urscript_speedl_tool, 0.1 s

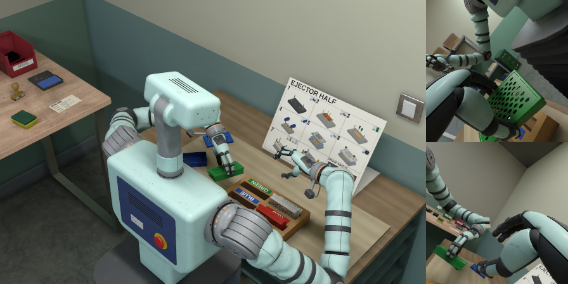R 189 1074 1238, -61 67 43, -33 -71 62, 46, tips 13 10 104, 18 69 105, 3 68 105. L 22 1204 1376, 18 94 -28, -39 33 86, 62, tips 13 -2 105, 18 -76 106, 4 -76 105. Base. Camera 1353, -1 62 78, 100 2 0

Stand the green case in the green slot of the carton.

speedl(in_tool([0.002, -0.002, 0.004, -0.07, 0.00, -0.06]), a=5) # right
rq_move(110) # right
set_thumb([0.000, 0.000, 0.000]) # right
set_index([0.000, 0.000, 0.000]) # right
set_middle([0.000, 0.000, 0.000]) # right
speedl(in_tool([-0.049, -0.223, -0.027, 0.60, -0.03, 0.07]), a=5) # left
rq_move(110) # left
set_thumb([0.010, 0.000, 0.000]) # left
set_index([0.000, 0.000, 0.000]) # left
set_middle([0.000, 0.000, 0.000]) # left
set_base([0.000, 0.000, 0.00])
